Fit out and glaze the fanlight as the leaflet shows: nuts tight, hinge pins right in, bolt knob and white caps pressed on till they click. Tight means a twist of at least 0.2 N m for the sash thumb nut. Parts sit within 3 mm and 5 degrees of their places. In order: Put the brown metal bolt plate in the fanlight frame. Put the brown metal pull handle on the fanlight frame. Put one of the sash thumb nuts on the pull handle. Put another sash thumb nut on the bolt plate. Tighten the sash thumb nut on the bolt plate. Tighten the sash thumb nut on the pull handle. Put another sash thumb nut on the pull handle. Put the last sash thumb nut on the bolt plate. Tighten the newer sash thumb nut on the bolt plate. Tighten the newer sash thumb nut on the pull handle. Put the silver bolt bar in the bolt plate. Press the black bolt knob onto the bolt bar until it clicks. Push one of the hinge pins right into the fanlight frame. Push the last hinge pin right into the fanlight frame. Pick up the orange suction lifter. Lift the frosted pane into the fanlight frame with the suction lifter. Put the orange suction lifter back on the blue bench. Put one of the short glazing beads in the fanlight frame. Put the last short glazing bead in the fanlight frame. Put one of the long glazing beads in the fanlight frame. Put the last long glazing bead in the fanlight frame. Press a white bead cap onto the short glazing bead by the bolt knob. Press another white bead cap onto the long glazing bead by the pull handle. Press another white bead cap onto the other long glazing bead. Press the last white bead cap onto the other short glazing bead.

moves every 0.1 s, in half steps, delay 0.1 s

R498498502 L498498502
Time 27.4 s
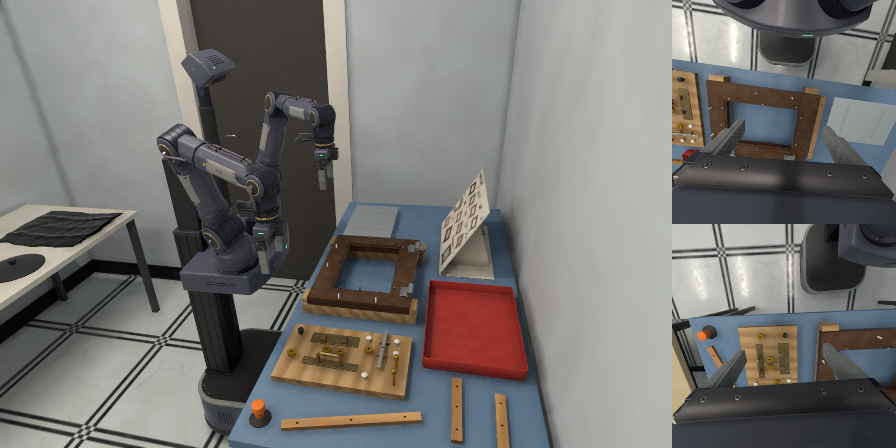C527 R450661509500600500519500598110e385585550 L486642606500600500519500598110e442585671

R498494502 L498494502
R498480502e500482500 L498482502e500482500
R498464502e500464500 L498464502e500464502
R497452504e500456500 L497450504e500454502
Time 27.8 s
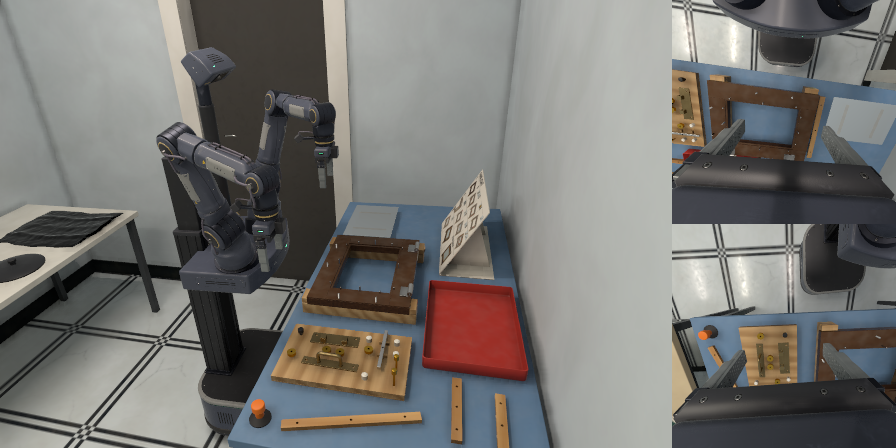C527 R450657509500600500519500598110e385582550 L486638606500600500519500598110e442581671

R497446504e498456502 L497446504e498456500
R500448502e498458502 L498450502e498456500
R498454502e500458500 L498456502e500458500
R498456502e500458500 L498458502e500458500
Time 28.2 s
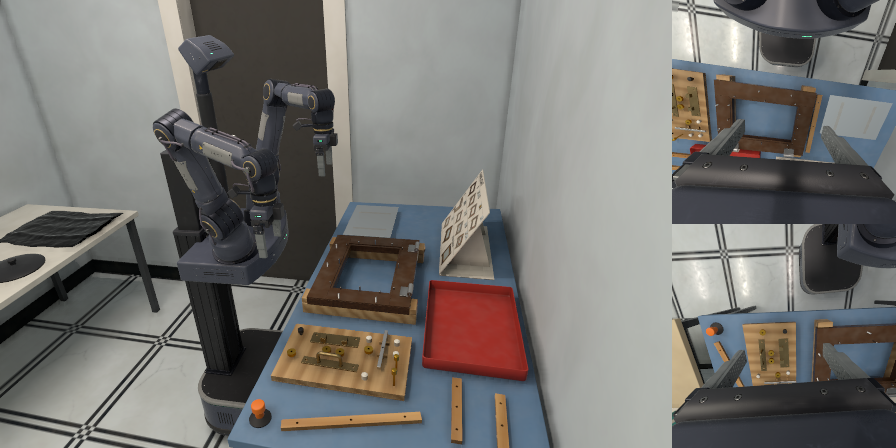C527 R450646509500600500519500598110e385572551 L486628606500600500519500598110e442572671

R498458502e500458500 L497458504e500458500
R498462502e500458500 L498462502e500458502
R497476504e502464498 L498476502e502464502
hold
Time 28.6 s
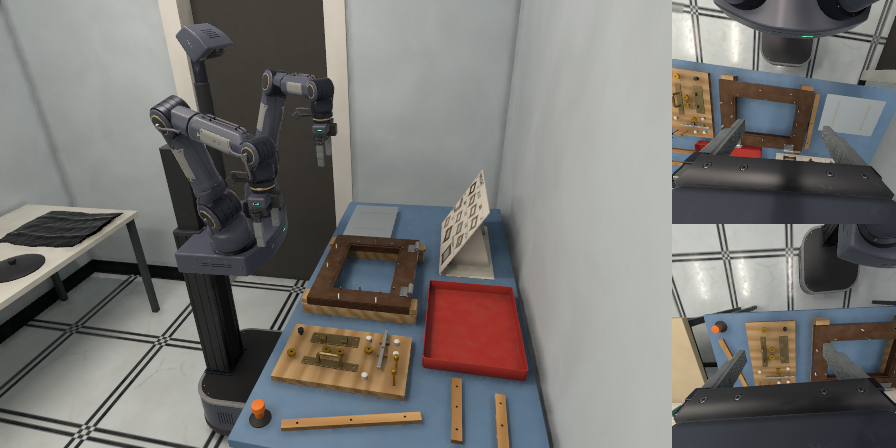C527 R449639509500600500519500598110e385564550 L486620606500600500519500598110e442563671

hold
hold
hold
L497498504
B501498500
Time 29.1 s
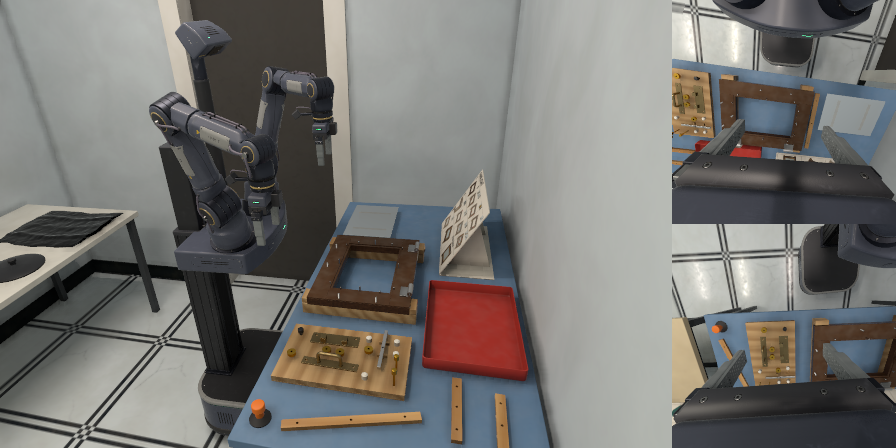C527 R449639509500600500519500598110e385563550 L486620606500600500519500598110e442563671

B503490499
B506478498
B509465496
B512455495
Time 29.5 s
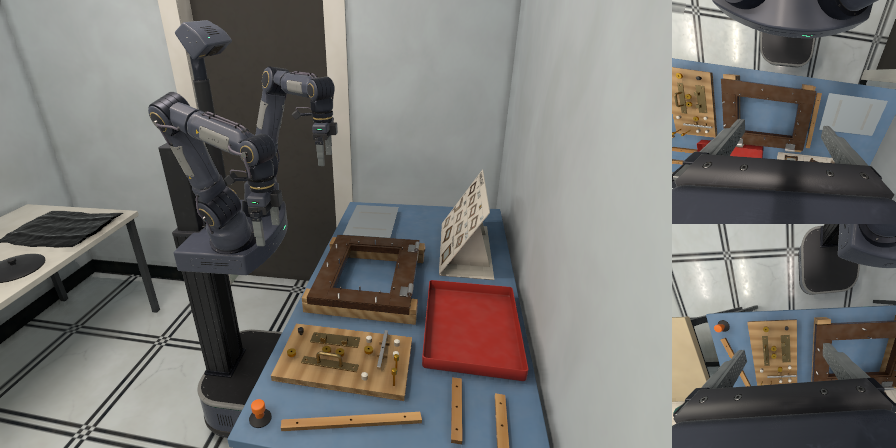C527 R450639504500600500519500598110e385563542 L487620601500600500519500598110e443563662

R499502494 B514447495
B515441494
B516438493
B516438493
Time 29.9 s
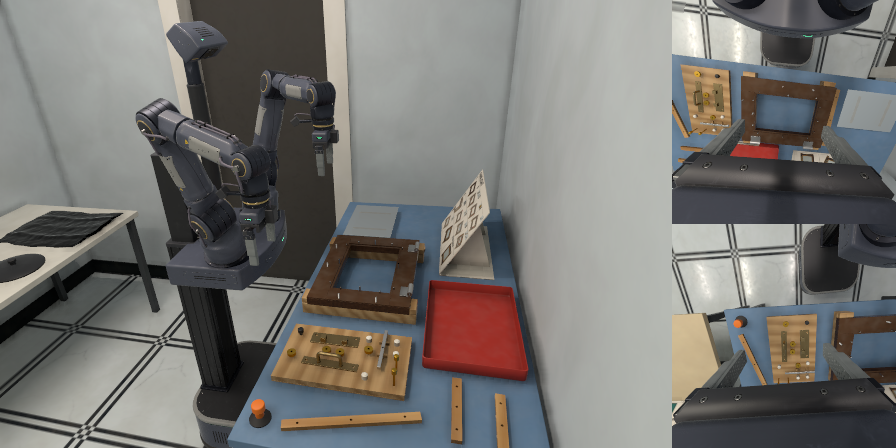C527 R449639477500600500521500598110e385563516 L488621574500600500521500598110e446563636

B516440494
B514445495
B513450495
B510461496
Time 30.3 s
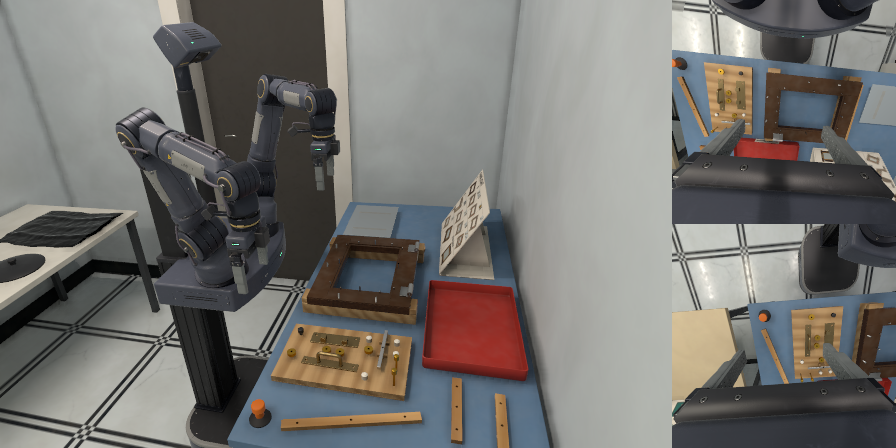C527 R448639451500600500523500597110e385563492 L488621546500600500522500597110e447563611

B507473497
B504484498
hold
hold
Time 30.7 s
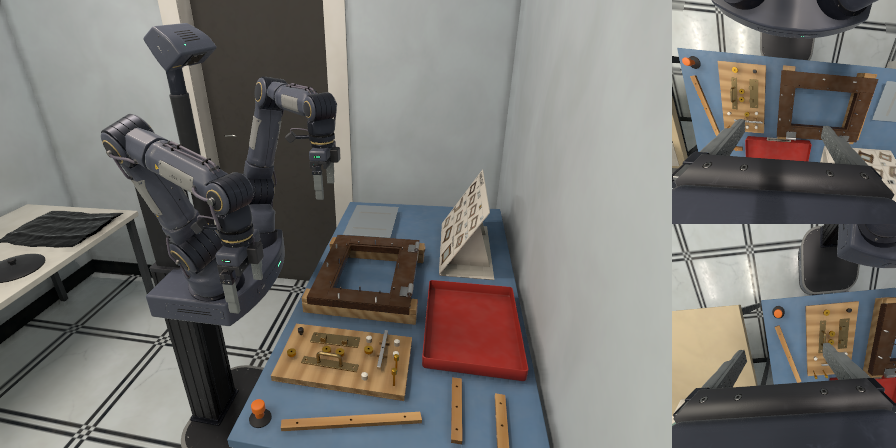C527 R447639440500600500524500597110e384563484 L488620535500600500523500597110e447563603

hold
hold
hold
hold
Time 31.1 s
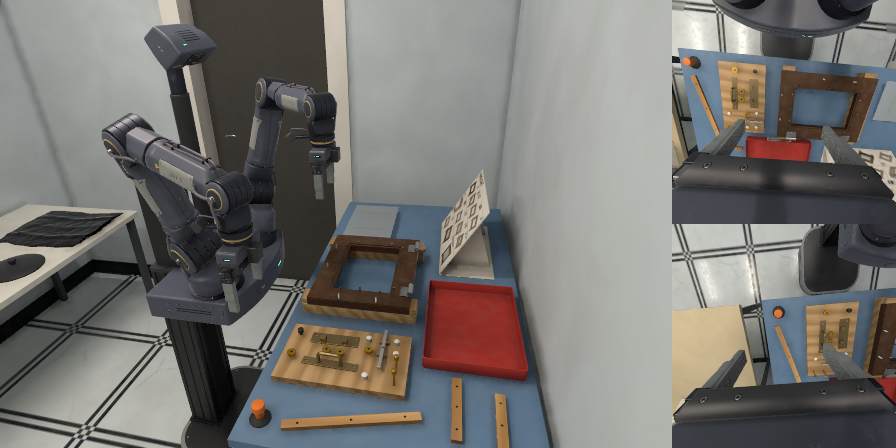C527 R447639440500600500523500597110e385563484 L488621535500600500523500597110e448563602

hold
R506512513500508500484 L504518515
R514528525500518500500 L510538528
R525546536500528500500 L515560543
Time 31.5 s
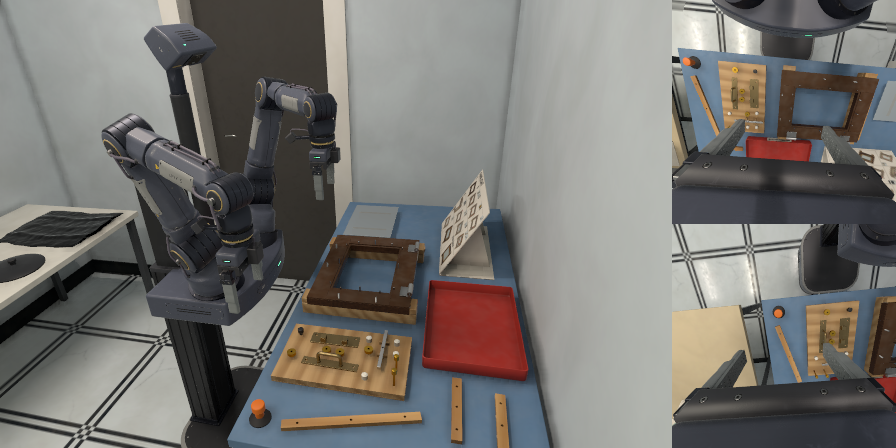C527 R448641441500600500527500596109e386564484 L489623537500600500523500597110e448563604

R531556546500534500500 L520576552
R533562548500536500500 L521584556
R534564550500538498500 L523586558
R534564550500540498500 L523586560
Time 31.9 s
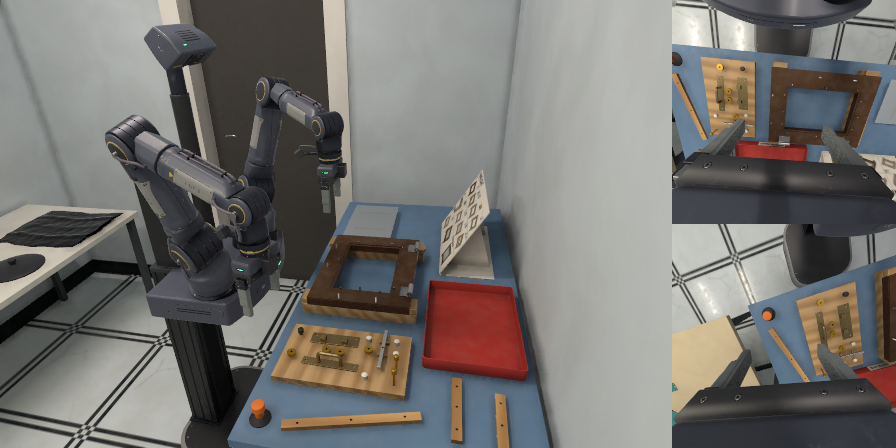C527 R455654450500600500550500586094e391564479 L494640547500600500523500597110e448563609

R535562548500538500500 L523584558
R535562548500538500500 L521584556
R533562548500538498500 L521584556
R532564550500538498500 L523586558
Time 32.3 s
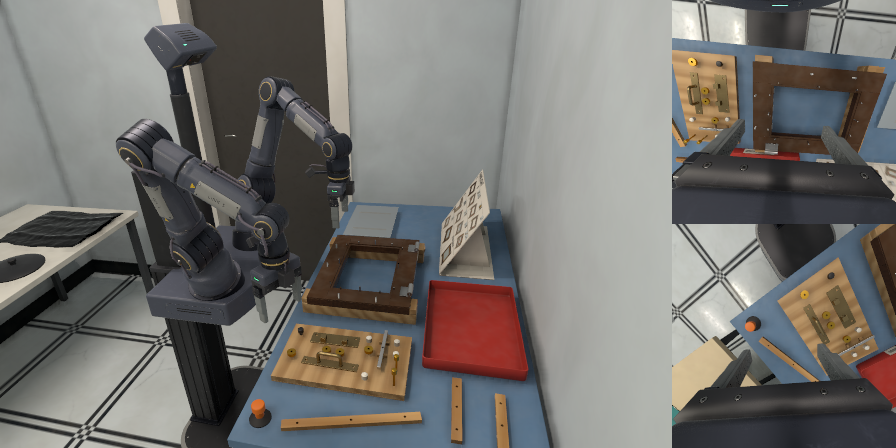C527 R463668461500600501573500569094e401566473 L499658559500600500523500597110e452565611

R533564548500538500500 L523586556
R535562546500538500500 L521584556
R535564548498540498500 L521586556
R533562548498540498500 L521582556
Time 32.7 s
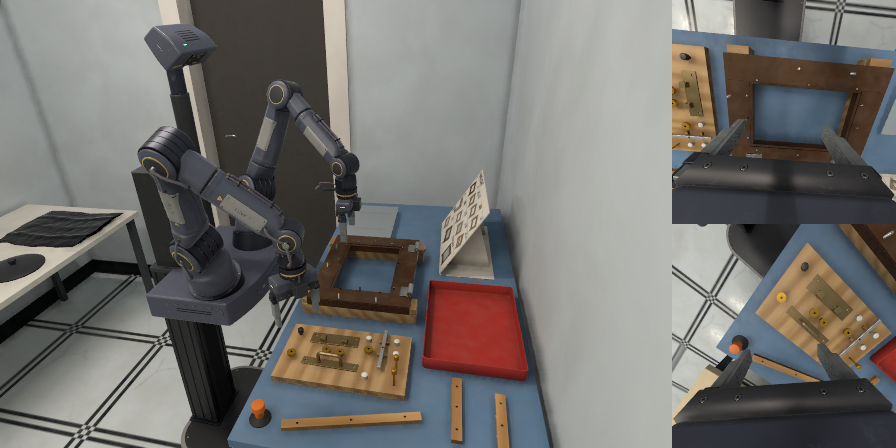C527 R471682470500600500589500546094e415570468 L504677571499600500523500597110e460568609

R535564548500540500500 L521580556
R535564548500538500500 L517564545
R533562548500538498500 L512544528
R533562548500538498500 L504520515
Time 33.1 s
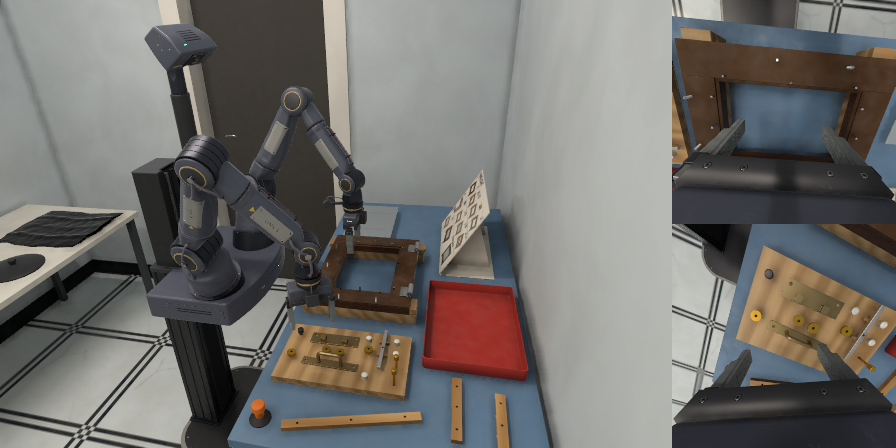C527 R478696481500600500598501519094e434576470 L508693582499600500523500597110e469573609

R533564546500538498500 L499506506
R533564546500538500500
R531558544500536500500
R526546537500528498500
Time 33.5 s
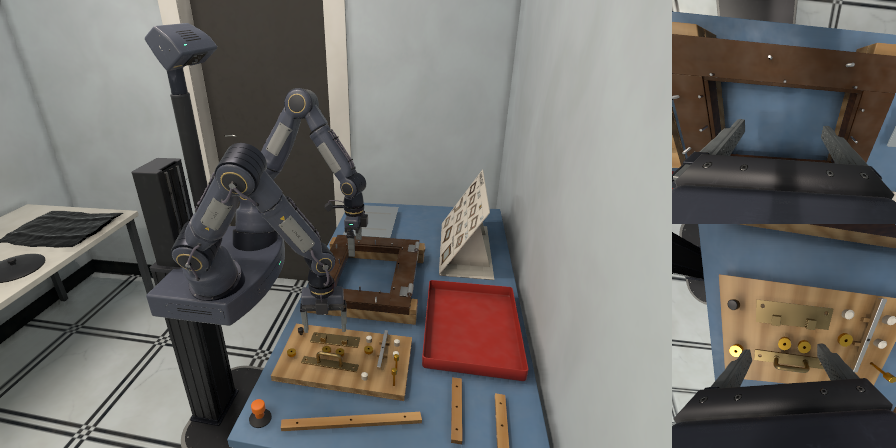C527 R486710490499600500600501490094e452584478 L509695583500600500523500597110e469573609

R518532525500520498500e539526522
R508516513500512498500e519514509
hold
R498498500500500500500
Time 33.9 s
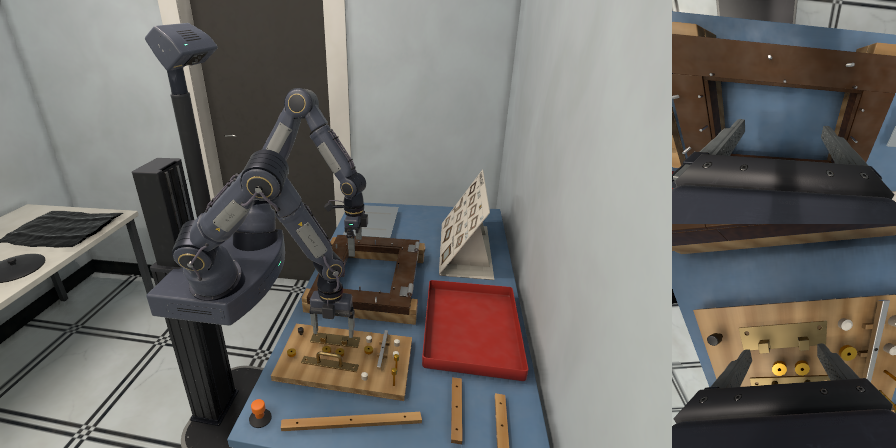C527 R489716495500600500597500477094e457587481 L509695583500600500523500597110e469573609

R498498500
hold
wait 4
R496498499
L496498499
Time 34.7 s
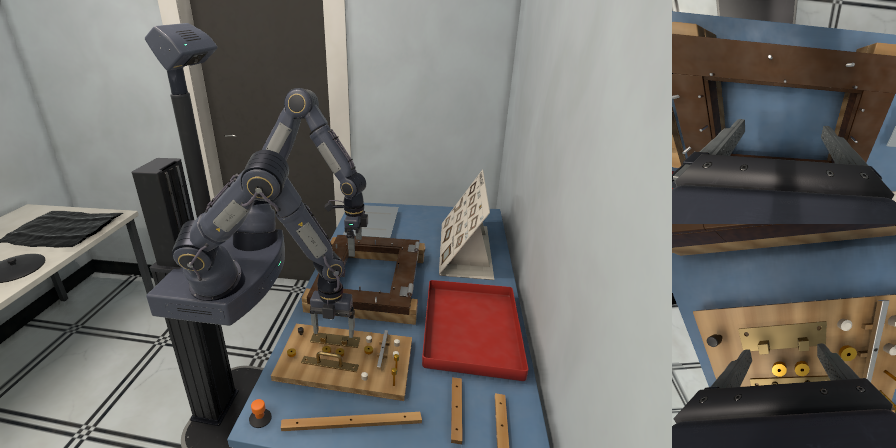C527 R489716495500600500597500478094e457587481 L509695583500600500523500597110e469573609

hold
hold
L500498502
R498500502
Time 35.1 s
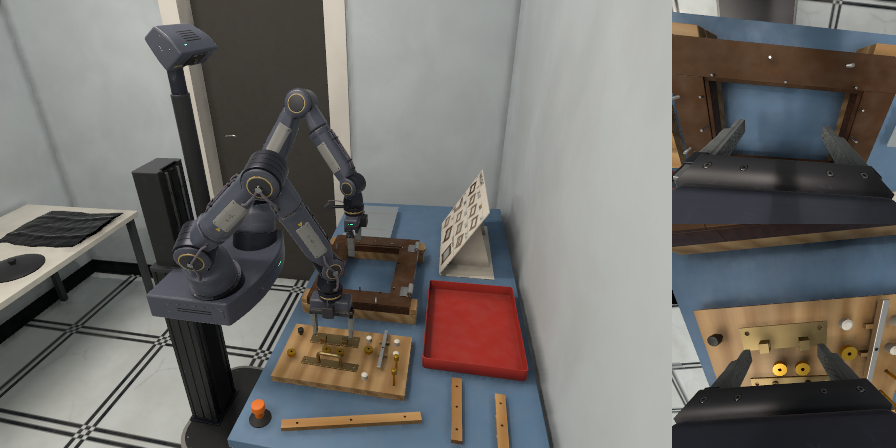C527 R489716495500600500597500478094e457587481 L509694583500600500523500597110e469573609

R498514502
R498528500
R498534500
R498532500
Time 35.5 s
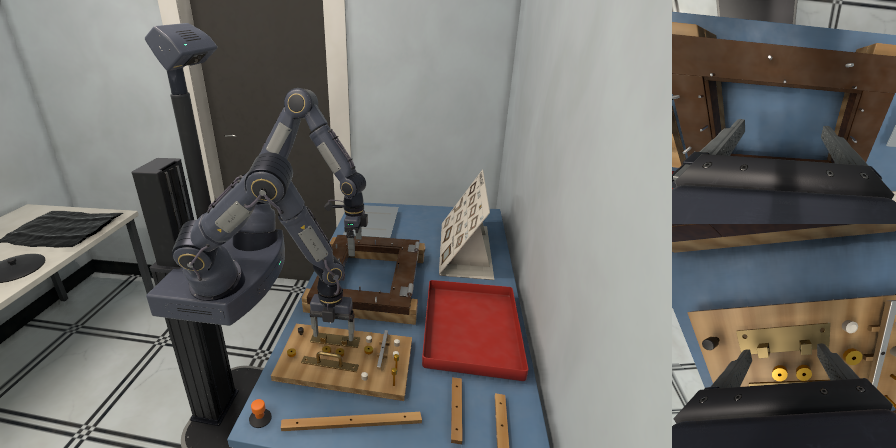C527 R489721495500600500597500478094e460590482 L509694583500600500523500597110e469573609

R498520502
hold
R498498500500502498500
R498498500500502498474
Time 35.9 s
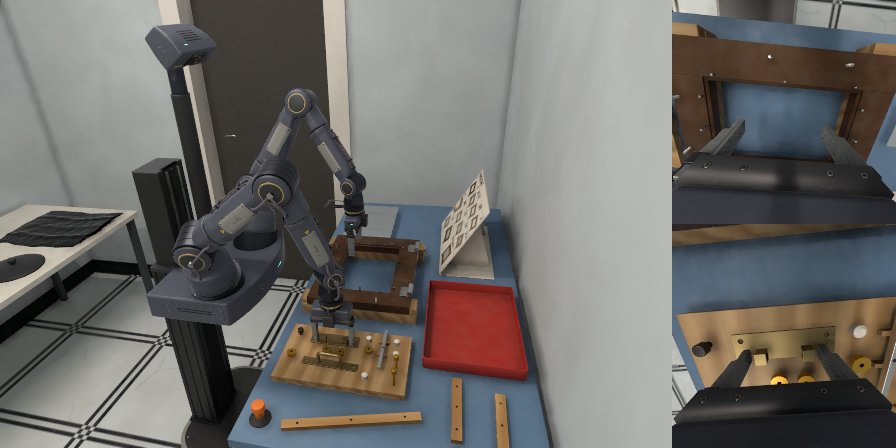C527 R489723495500600500597500477094e462592483 L509694583500600500523500597110e469573609

R498498500500500500500
hold
hold
hold
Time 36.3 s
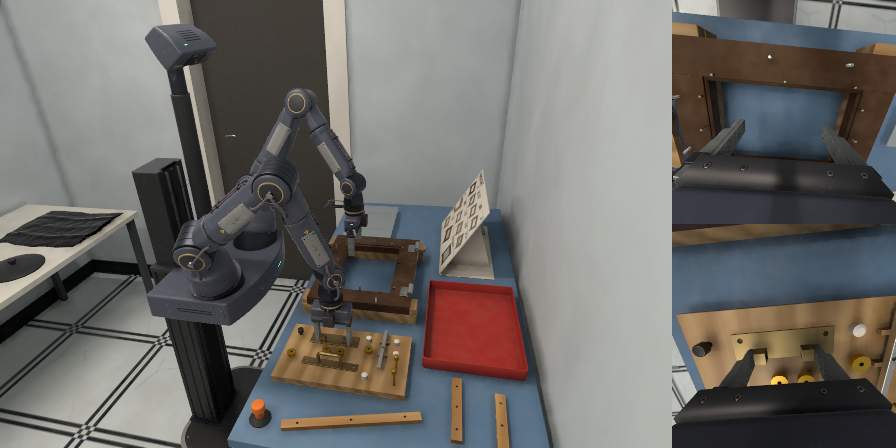C527 R489723495500600500597500477080e462592483 L509694583500600500523500597110e469573609

hold
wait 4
R498474500
R500446502
R504418513
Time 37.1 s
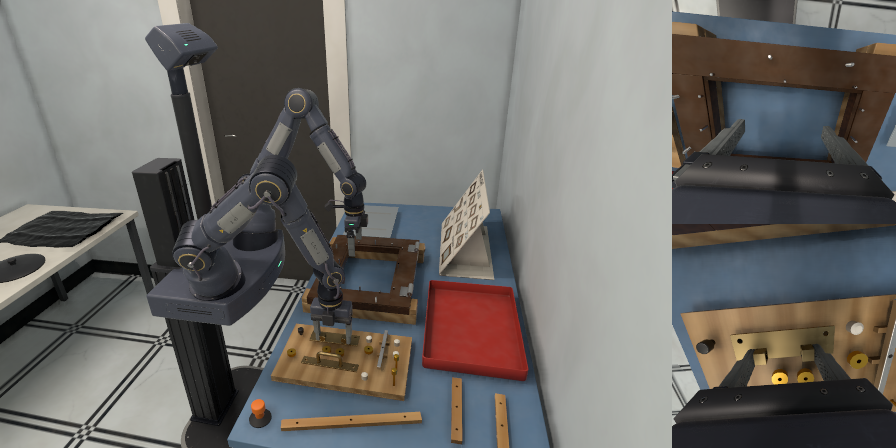C527 R489718495500600500597500477080e459588482 L509694583500600500523500597110e469573609

R509408522500498500500e445452491
R511430522500486500500
R509466520500474500500
R506486515500466500500
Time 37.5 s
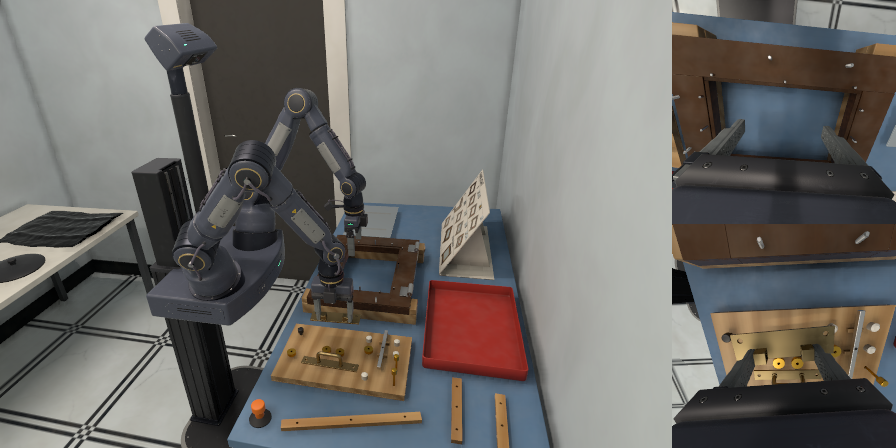C527 R491704499500600500599500487080e450581481 L509694583500600500523500597110e469573609

R504492511500462500500
R504492511500460500500
R502494511500462500500
R504494513500462500500
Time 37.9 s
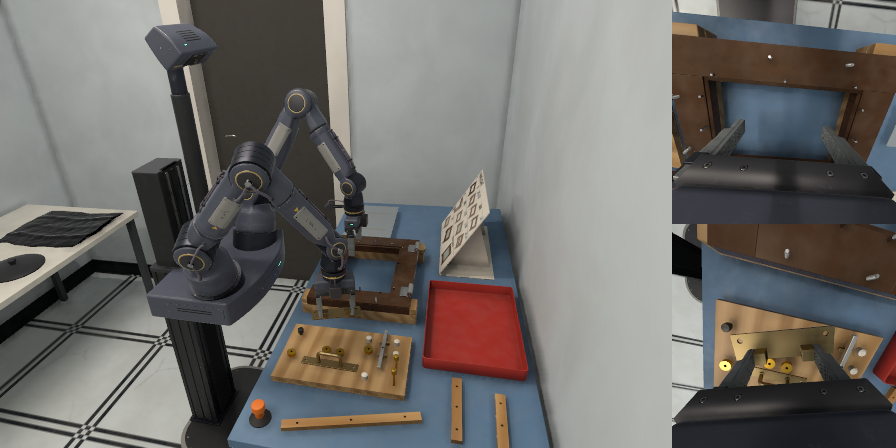C527 R492703502500600500599500515080e450582480 L509694583500600500523500597110e469573609

R504494513500462500500
R504494513500460500500
R504494511500462498500
R506496513500462498500
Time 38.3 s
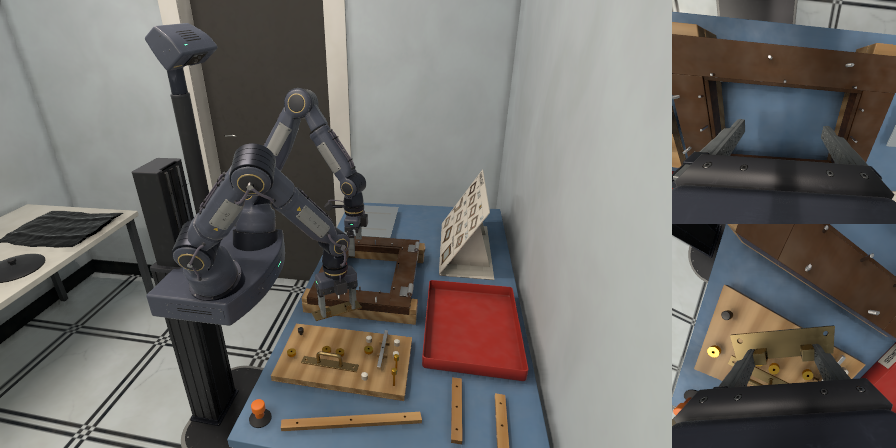C527 R493702504500600500590500543080e451583478 L509694583500600500523500597110e469573609

R506496515500462500500e508512487
R504496515500462500500
R504496515500462500500
R506496515500462500500
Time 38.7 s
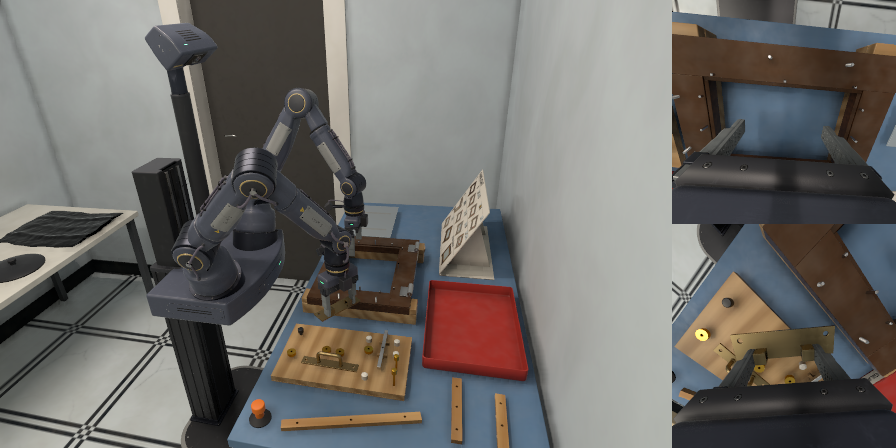C527 R495702507501600500575500566080e452585477 L509694583500600500523500597110e469573609

R508496515500462500500
R507496517500462500500
R505498517500462500500
R505498517500462500500
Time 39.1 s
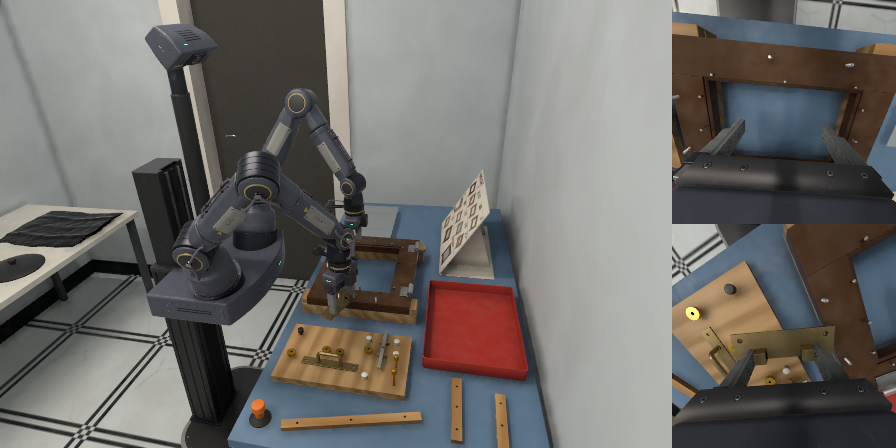C527 R497702511500600500553500585080e454586476 L509694583500600500523500597110e469573609

R508498515500462500500
R507498517500462500500
R505498517500462500500
R505496517500462500500
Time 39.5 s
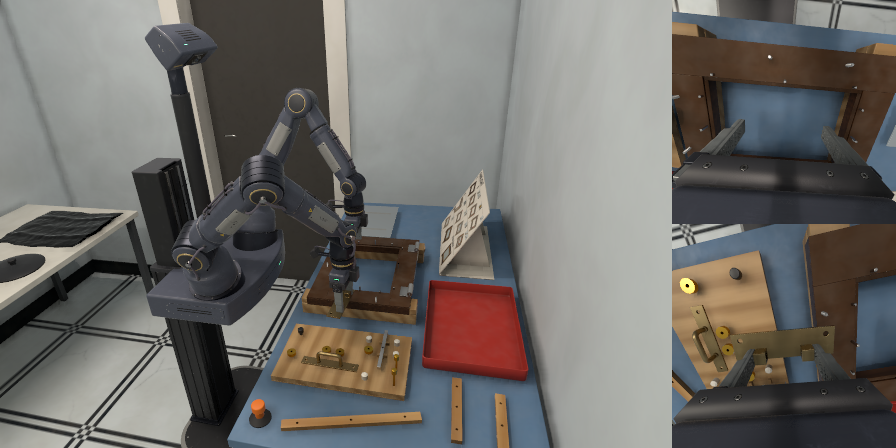C527 R498702514500600500526500596080e457589476 L509694583500600500523500597110e469573609

R506498515500464500500
R504498511500478500500
hold
hold
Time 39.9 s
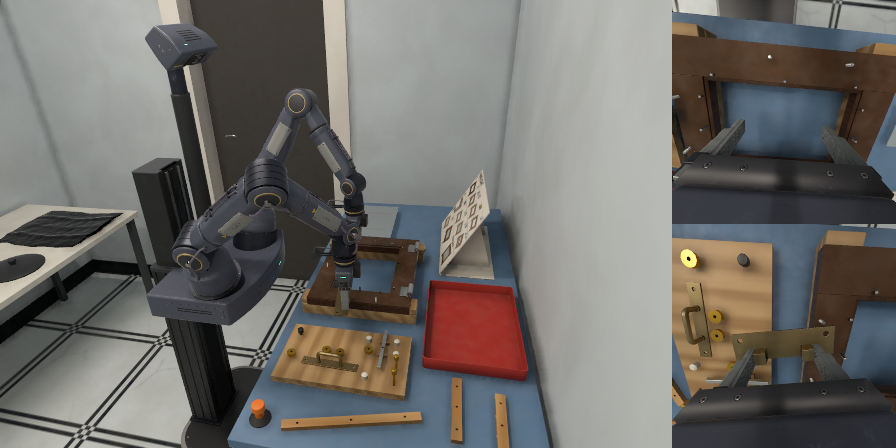C527 R500702517500600500510500600080e458590476 L509694583500600500523500597110e469573609

R498496500500500500500
hold
R498498502500496500500e501508492
R501498506500484500500
R504498513500470500500
R505498517500464500500
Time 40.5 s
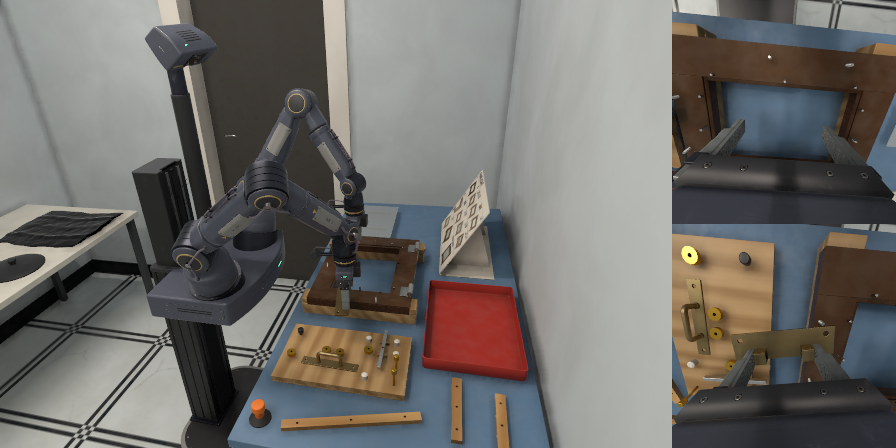C527 R500702517500600500501500600080e459592475 L509694583500600500523500597110e469573609

R507498517500462500500
R507498517500460500500
R505498517500462500500
R506498515500462500500
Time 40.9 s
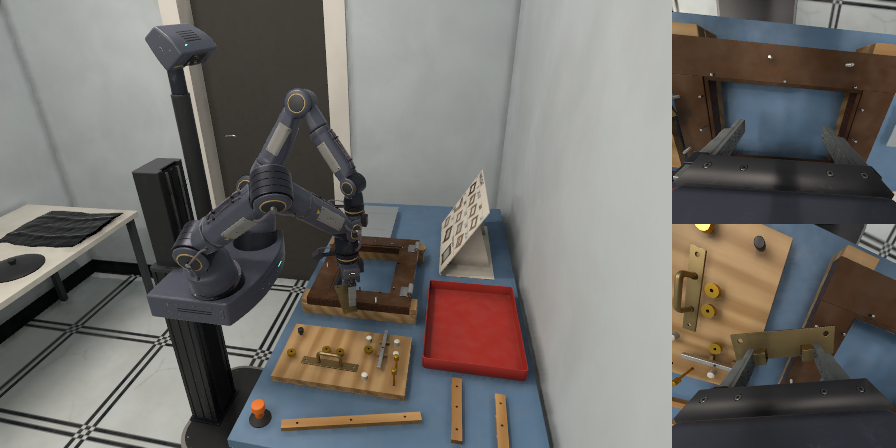C527 R502702521500600500473500596080e461594476 L509694583500600500523500597110e469573609

R506496513500462500500
R504498513500462500500
R506498515500462500500
R506498515500462498500
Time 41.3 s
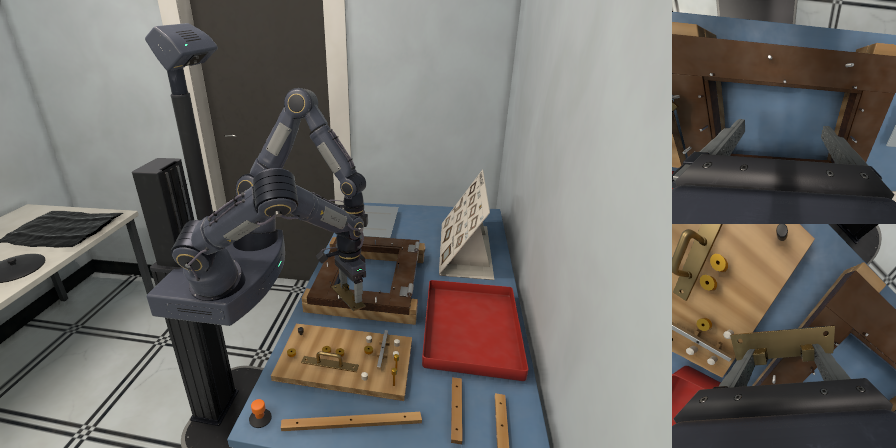C527 R503702524500600500447500585080e463597476 L509694583500600500523500597110e469573609

R504496513500462498500
R502498511500462500500e511518494
R504498511500462500500
R504498511500462500500
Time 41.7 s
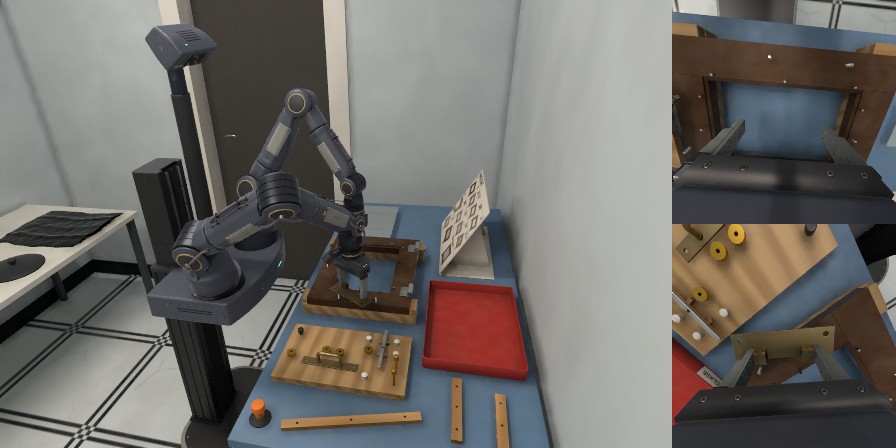C527 R505702527500600500425500566080e465600475 L509694583500600500523500597110e469573609

R504498513500462500500
R504498511500462500500
R502498511500462500500
R502498511500462500500
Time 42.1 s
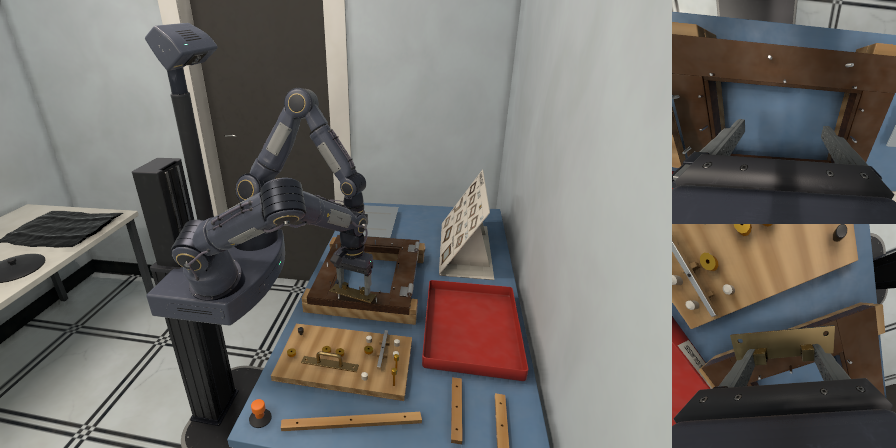C527 R506702529500600500410500543080e467602476 L509694583500600500523500597110e469573609

R504500511500466500500
R509504520500478500500
R512506528
R509504522498498500500
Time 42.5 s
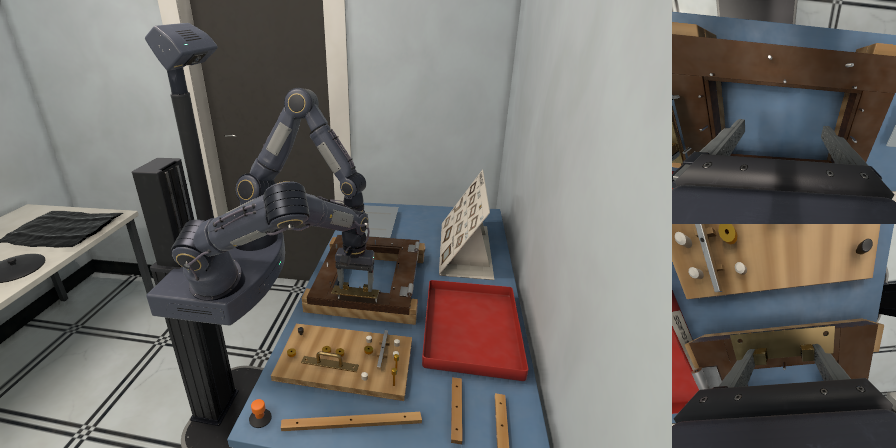C527 R508703533500600500403500523080e469605478 L509694583500600500523500597110e469573609

hold
R498498500500500498500
hold
hold
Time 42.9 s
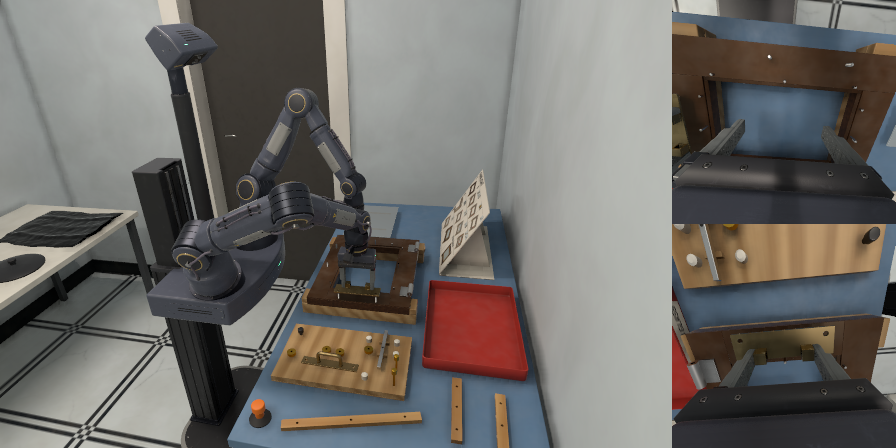C527 R509704534500600500403500523080e470605479 L509694583500600500523500597110e469573609

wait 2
R498500502
R499504504500500502500
R499506504
R500506502
